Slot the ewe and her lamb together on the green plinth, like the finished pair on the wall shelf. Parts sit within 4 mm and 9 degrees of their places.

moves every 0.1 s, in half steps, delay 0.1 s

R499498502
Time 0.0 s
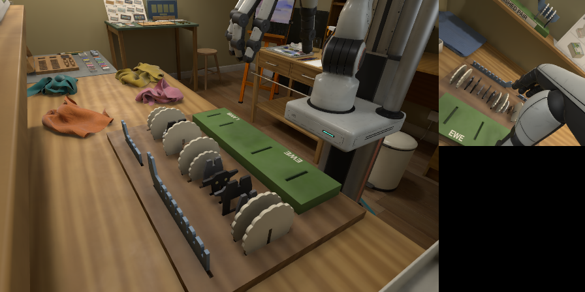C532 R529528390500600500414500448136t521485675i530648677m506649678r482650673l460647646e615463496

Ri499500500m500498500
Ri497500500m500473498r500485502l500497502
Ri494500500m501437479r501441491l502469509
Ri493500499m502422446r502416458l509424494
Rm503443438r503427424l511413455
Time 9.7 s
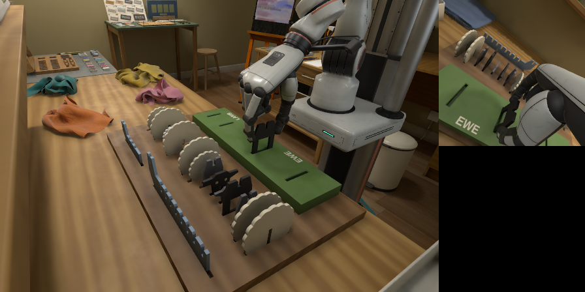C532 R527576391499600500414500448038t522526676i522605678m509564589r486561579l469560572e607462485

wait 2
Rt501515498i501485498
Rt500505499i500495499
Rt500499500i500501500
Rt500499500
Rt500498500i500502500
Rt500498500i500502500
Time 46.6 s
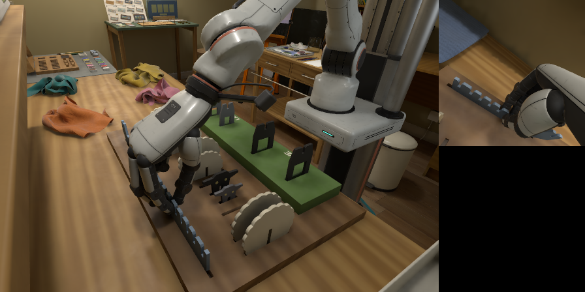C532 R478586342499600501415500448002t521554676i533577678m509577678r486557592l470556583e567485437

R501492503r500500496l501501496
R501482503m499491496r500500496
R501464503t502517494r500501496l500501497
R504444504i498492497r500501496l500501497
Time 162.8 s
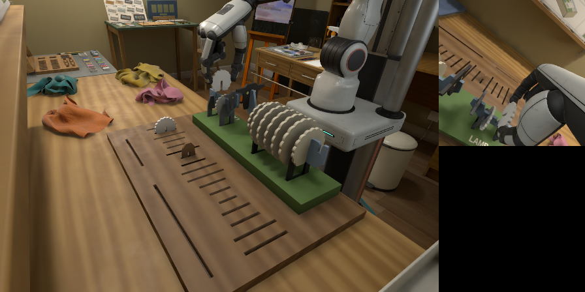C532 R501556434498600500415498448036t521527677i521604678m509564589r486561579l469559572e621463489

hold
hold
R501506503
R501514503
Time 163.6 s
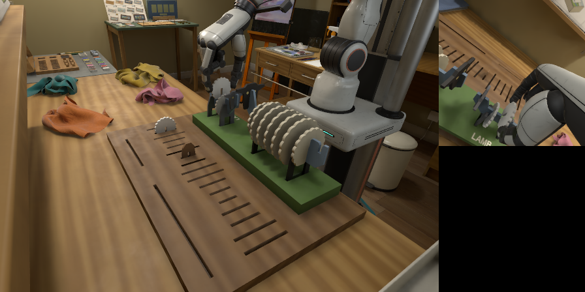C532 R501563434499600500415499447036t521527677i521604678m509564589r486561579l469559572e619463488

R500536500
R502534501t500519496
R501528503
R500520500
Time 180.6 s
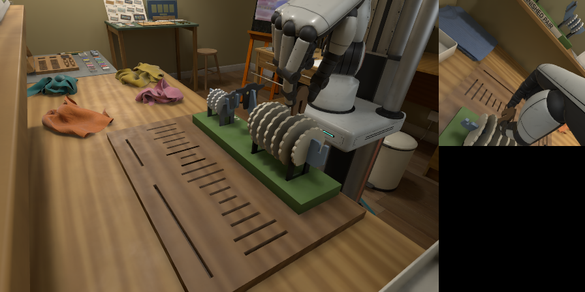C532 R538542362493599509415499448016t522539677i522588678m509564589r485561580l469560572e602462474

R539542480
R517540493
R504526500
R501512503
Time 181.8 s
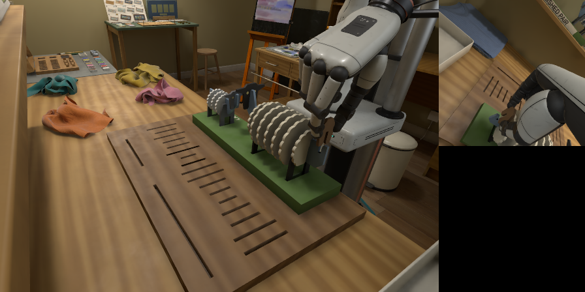C532 R548555356494599509414500449016t522539677i522588678m509564589r485561580l469560572e602463469

R499532502
R499534502
R499532502
R501526503
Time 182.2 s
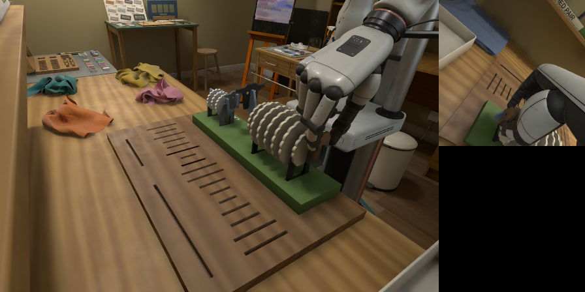C532 R547563356494599509414500449016t522539677i522588678m509564589r485561580l469560572e601464466

R501518503498500499500
R501508503
hold
hold
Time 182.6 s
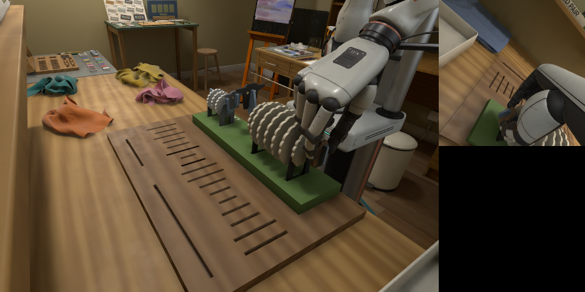C532 R548566356495599509414500449016t522539677i522588678m509564589r485561580l469560572e601464466

hold
Rt501510498i501491498
Rt501500500i500499500
Rt500499500i500501500
Rt500498500i500501500
Rt500498500i500502500
Rt500498500i500502500
Rt500492500i500511500m500499506r500497504l501497503
Rt500488500i500515500r501495505l500498504
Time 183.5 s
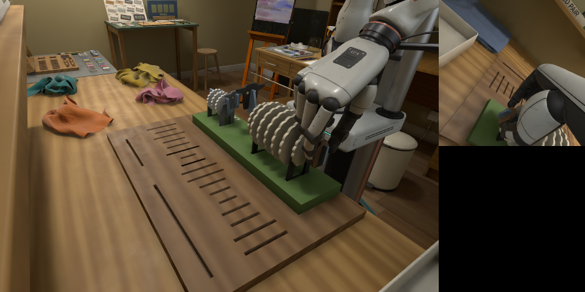C532 R548566356495599509414500449021t521535677i522592678m509564589r485561580l469560572e601464466

R499498502t500484500i500518500m499498511r500498509l501497508
Rt500484500i499517500m499499510r500499505l500500505
Rt500490500r500500504l501499503
Rt500496500m500500505r500500503l500500502
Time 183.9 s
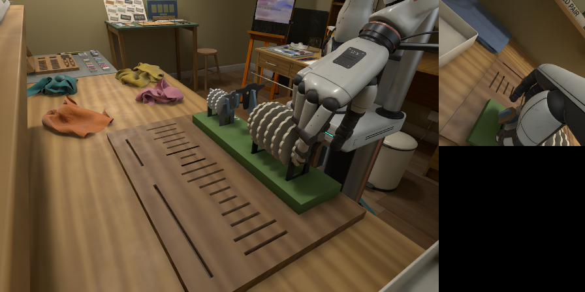C532 R548566356495599509414500449049t521517677i522614679m509561602r486557588l469557580e601464466

Rr500500503l501500502
Rr500500503l501500502
R501494503r500500503l501500502
R501486503r500500503l500500502
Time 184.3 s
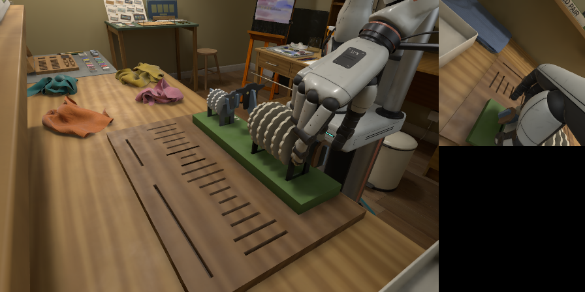C532 R548566356495599509414500449052t521516677i521617679m509561605r486557591l470556582e601464466

R499472502l500499502
R499456502498500499500
R500444504495498497500l501499501
R500442504493498496500
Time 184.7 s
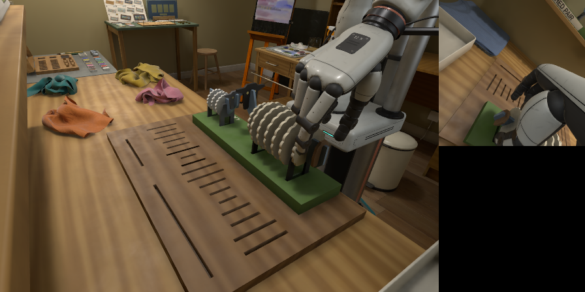C532 R548557356495600507414499449052t521516677i521617679m509561605r486557594l470555584e602463469

R502440505493500496500
R505444507495500497500
R512442511495498497500
R517442515496498496500
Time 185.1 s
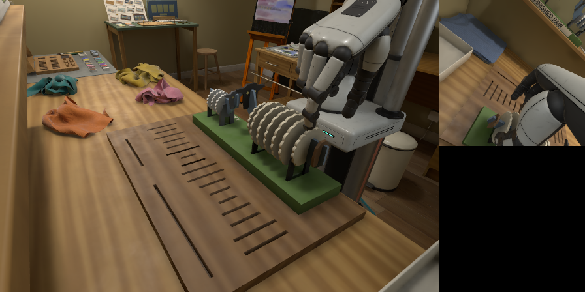C532 R549545357497600502415499448052t521516677i521617679m509561605r486557594l470555585e604462476

R519448516497500496500
R516460513498500499500
R512476508
R506490505
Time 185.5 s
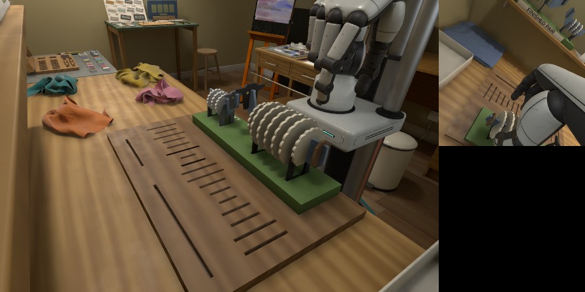C532 R553536359498600500415499448052t521516677i521617679m509561605r486557594l470555585e605462480

R501498503
hold
hold
hold
hold
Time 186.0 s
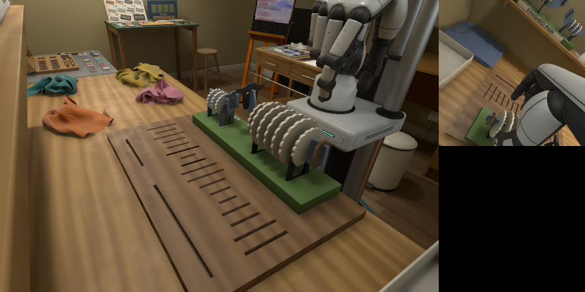C532 R553536359499600500415499448052t521516677i521617679m509561605r486557594l470555585e605462481

hold
hold
hold
hold
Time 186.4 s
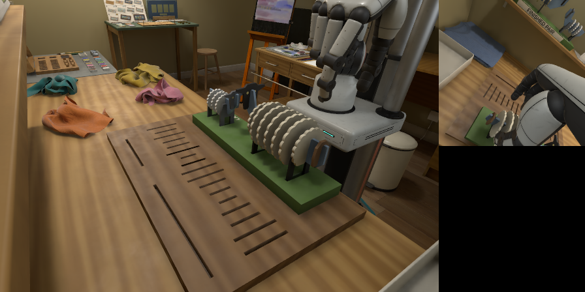C532 R553536359499600500415499448052t521516677i521617679m509561605r486557594l470555585e605462481

hold
hold
hold
hold
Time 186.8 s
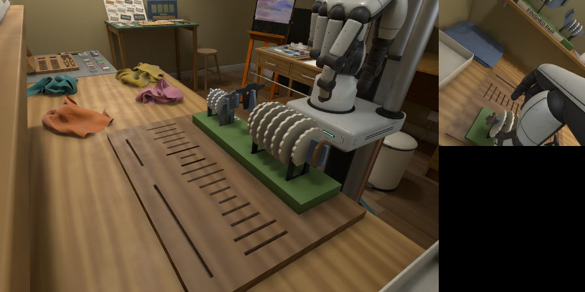C532 R553536359499600500415499448052t521516677i521617679m509561605r486557594l470555585e605462481

done
